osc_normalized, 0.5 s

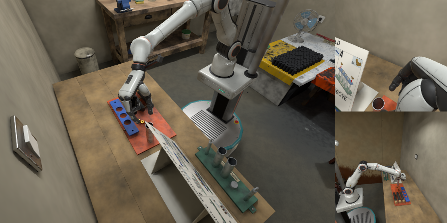R 775 64 177, -2 48 -87, 100 5 0, 31, tips 21 30 177, 21 104 179, 9 62 105, -14 57 94, -30 56 84. Base. Camera 1067 513 782, -47 -48 -74, -74 68 3

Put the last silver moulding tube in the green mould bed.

[-0.013, 0.135, -0.278, -0.010, 0.008, 0.001, 0.54, 0.000, 0.000, 0.000, 0.000, 0.000, 0.000, 0.000, 0.000, 0.000, 0.000, 0.000, 0.000, 0.000, 0.000, 0.000, 0.000, 0.000, 0.000]
